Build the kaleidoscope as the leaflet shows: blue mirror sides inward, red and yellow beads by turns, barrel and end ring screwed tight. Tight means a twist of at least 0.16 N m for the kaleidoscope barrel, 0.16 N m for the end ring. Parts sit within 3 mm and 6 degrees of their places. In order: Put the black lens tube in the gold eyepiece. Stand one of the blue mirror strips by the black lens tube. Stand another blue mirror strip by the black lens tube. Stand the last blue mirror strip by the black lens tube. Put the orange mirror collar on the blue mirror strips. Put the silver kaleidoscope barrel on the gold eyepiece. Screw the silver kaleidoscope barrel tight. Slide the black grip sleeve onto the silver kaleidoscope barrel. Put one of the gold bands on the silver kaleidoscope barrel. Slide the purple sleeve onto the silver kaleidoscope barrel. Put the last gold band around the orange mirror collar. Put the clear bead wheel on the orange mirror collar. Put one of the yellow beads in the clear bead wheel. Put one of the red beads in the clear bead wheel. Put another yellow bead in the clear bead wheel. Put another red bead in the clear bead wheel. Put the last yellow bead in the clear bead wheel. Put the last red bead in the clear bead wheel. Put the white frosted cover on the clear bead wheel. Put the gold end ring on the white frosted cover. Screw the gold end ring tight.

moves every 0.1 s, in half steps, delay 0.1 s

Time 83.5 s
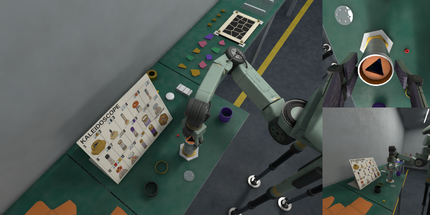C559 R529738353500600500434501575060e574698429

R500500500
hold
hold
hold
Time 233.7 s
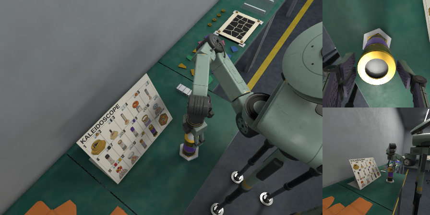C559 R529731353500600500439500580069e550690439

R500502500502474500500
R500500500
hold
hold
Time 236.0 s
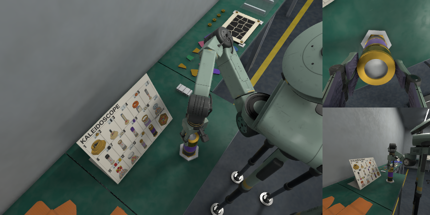C559 R529731353499600500594501535058e558679439

R500500500500616498500e500498498
R500500500500616498500e498500500
R502500500500616498500e496502500
R502500500500612498500e496504500
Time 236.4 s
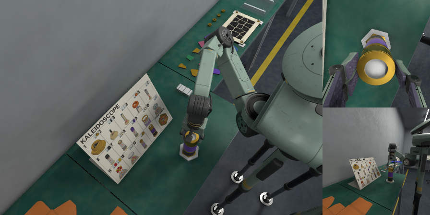C559 R529731353500600500588500452058e558679439

R502500500500612498500e496504500
R500500500500614500500e496504500
R500500500500612500500e496502500
R500500500500612500500e498500500
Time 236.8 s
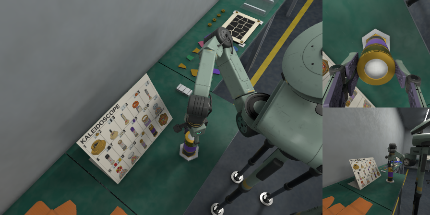C559 R529731353500600500523500403058e558679439

R500500500500612500500e500498500
R500500500500612500500e500500498
R500500500500612500500e498502498
R500500500500614500500e502496498
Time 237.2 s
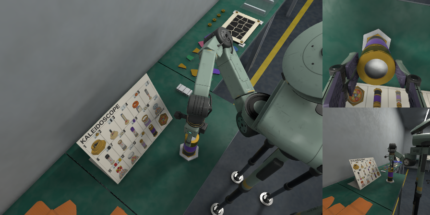C559 R529731353500600500443500418058e558679439

R500500500500612500500e514478495
R500500500500606500500
R500500500500566500500e525464490
R500500500500524500500
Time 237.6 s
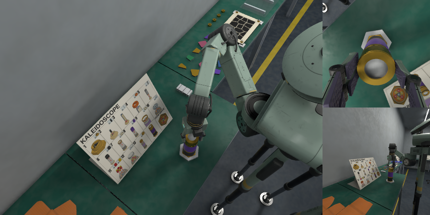C559 R529732353500600500402500482058e561674438

hold
hold
R500500500500500500500
R500500500500500500511
hold
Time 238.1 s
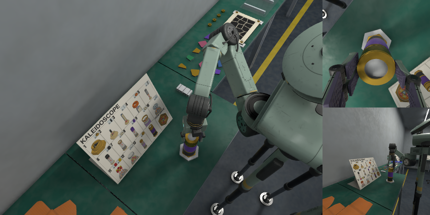C559 R529732353500600500401500486058e562673437

hold
hold
R500498500500492500500
R500498500500454500500
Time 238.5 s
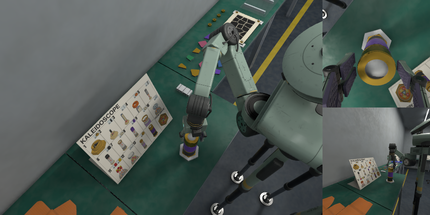C559 R529732353500600500401500486069e562673437

R500500500500412500500e457558511
R500502500500392500500
R500502500502388500500e444572504
R502500498502388500500e464542499
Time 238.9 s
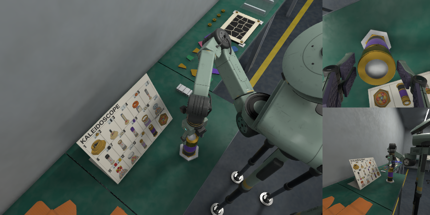C559 R529731353500600500422500437069e555683439

R500500498500388500500e484518497
R500500500500390500500e502496500
R500500500500388500500e500500500
R502500500500388500500e498504500
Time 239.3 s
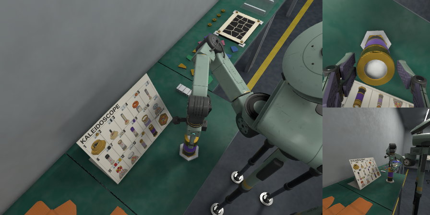C559 R529731353500600500493500400069e550689439

R502500500500388500500e498504500
R500500502500388500500e506492500
R500500500500388500500e504494500
R500500500500386500500e496504498
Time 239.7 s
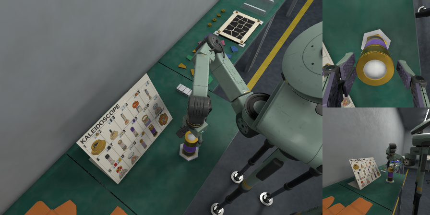C559 R529731353500600500569500428069e550689439

R500500500500386500500e498502500
R500500502500388500500e502500502
R502500502500390500500e502498498
R500500500500390500500e500500500
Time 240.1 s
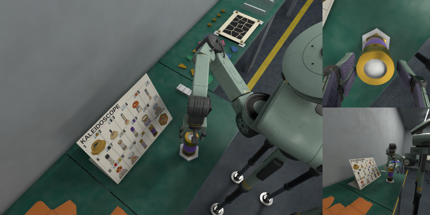C559 R529731353500600500600500504069e550689439

R498500500500388500500e504494500
R500500500500388500500e500500500
R500500500500388500500e496506500
R500500500500386500500e498504502
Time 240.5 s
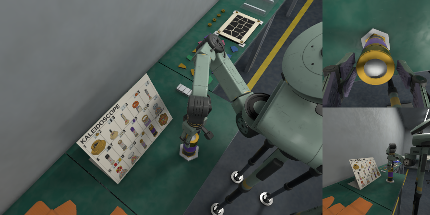C559 R530731353500600500566500575069e550689439

R500500500500388500500e504494500
R500500500500388500500e504494500
R498500500500388500500e496504498
R498500500500388500500e492510501
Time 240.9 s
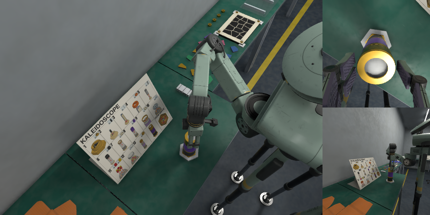C559 R530731353500600500488500599069e550689439

R500500500500392500500
R500500500500420500500e474538496
R500500500500448500483
R500500500500476500500
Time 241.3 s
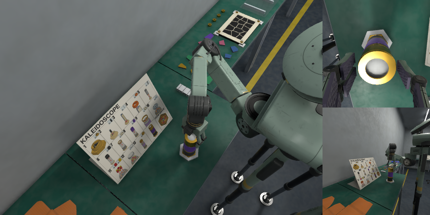C559 R529731353500600500424500565069e546695439

hold
hold
hold
hold
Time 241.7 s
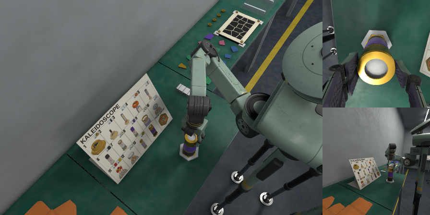C559 R529731353500600500417500556059e545697438

R500500500502500500493
hold
hold
hold
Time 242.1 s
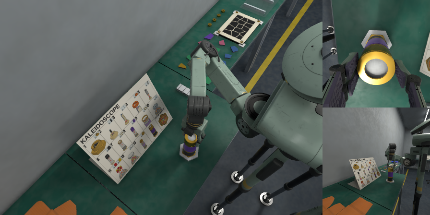C559 R529731353500600500417500556058e545697438

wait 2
R500500500500548502500
R500500500500594502500
R502500500500614500500e556422504
R502500500502612500500
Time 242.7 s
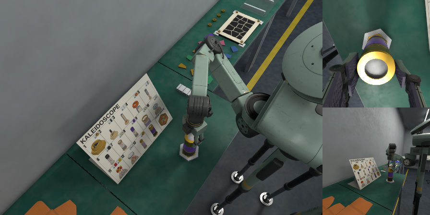C559 R529731353500600499449501586058e549691439

R500500500502616500500e540442495
R502500502502616500500e516478497
R502500502502614500500e500496498
R502500502502614500500e498496498
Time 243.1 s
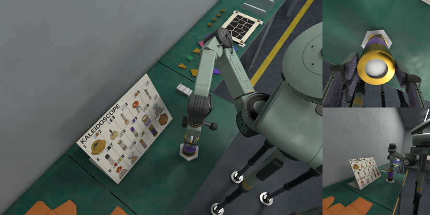C559 R529732353500600499532501595058e558680439

R500500502502614498500e498494498
R500500502502616498500e498496498
R502500500502614498500e496496496
R502500500502614498500e494502500
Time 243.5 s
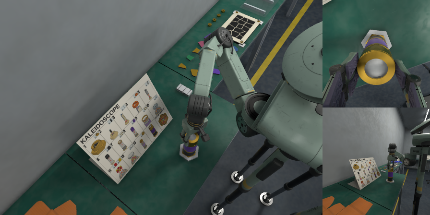C559 R529732353499600499592501540058e558680439

R502500500500616498500e500496498
R502500500500614498500e502492498
R502500500500614498500e502494498
R502500500500616498500e498500498
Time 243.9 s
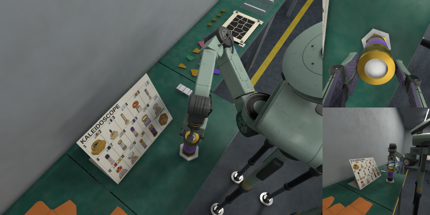C559 R529732353499600500590501456058e558679439

R502500500500614498500e496504500
R502500500498612498500e494508500
R500500500498614498500e494508500
R500500498498616498500e496504500
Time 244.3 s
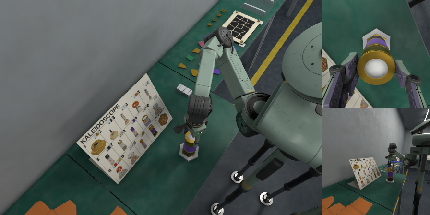C559 R529732353499600500527501404058e558679439

R500500498500616498500e496502500
R500500498500614500500e498500500
R500500500500616500500e500502502
R500500500500616500500e504498504
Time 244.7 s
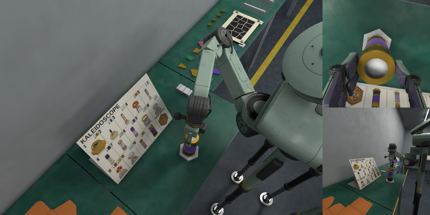C559 R529732353500600500446500416058e557679438

R500500500500618500500e512486499
R500500500500604500500e516480497
R500500500500568500500
R500500500500524500500
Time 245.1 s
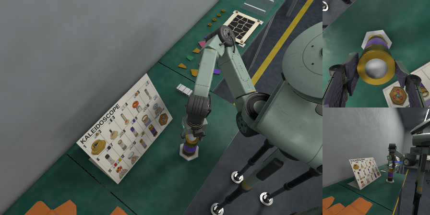C559 R529732353500600500402500479058e559677438

hold
hold
R502500500500500502511
hold
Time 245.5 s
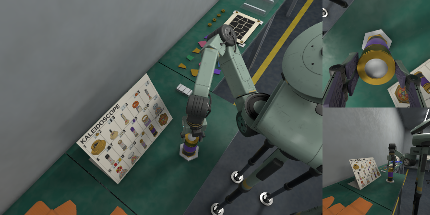C559 R529732353500600500401500484058e560675438

hold
hold
R498500500500474500500e482522503
R500500500500430500500
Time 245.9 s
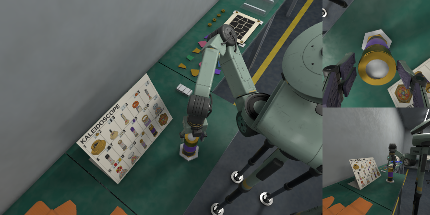C559 R529732353500600500402500482069e561675438

R500500500500398500500e446572506
R500500500502386500500
R500500498502384500500e464542499
R500500498500388500500e494506498
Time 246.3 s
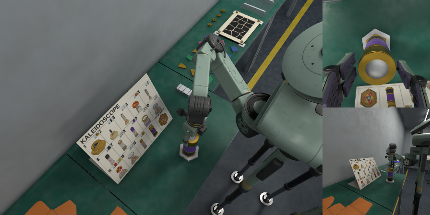C559 R529732353500600500440500420069e551689439

R500500500500388500500e506492500
R500500500500384500500e506492500
R500500500500384500500e504494500
R502500500500386500500e496506500
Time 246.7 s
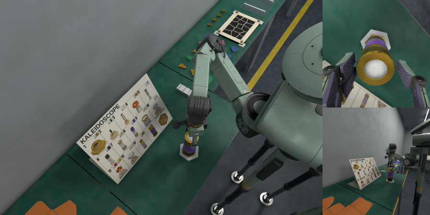C559 R529732353500600500520500402069e550689439

R502500502500402500500e500502500
R500500502500430500500e500502500
R500500500500462500483
hold
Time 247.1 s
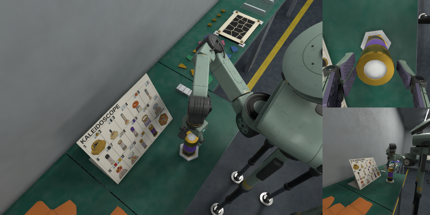C559 R530732353500600500573500432069e550689439

hold
R500500500500500500500
hold
hold
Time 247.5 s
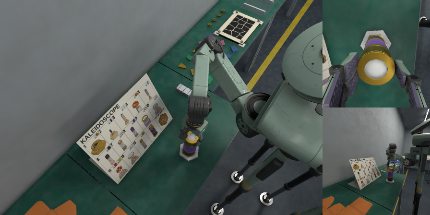C559 R529732353500600500576500435058e550690439

R500500500500500500493
R500500500500500500504
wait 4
R500500500500544500500
R500500500500588500500
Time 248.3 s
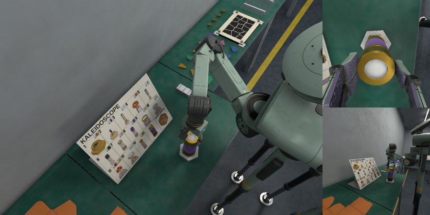C559 R529732353500600500576500435058e550690439

R502500500502606500500
R500500500502604500500e526458494
R500500500500604500500e502496498
R500500500500604500500e494506498
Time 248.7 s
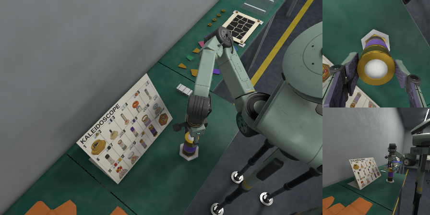C559 R529732353500600500515500401058e558679439

R500500500502606500500e500496498
R500500500502606500500e502492496
R500500500502606500500e500494498
R500500502502600500500e500496498
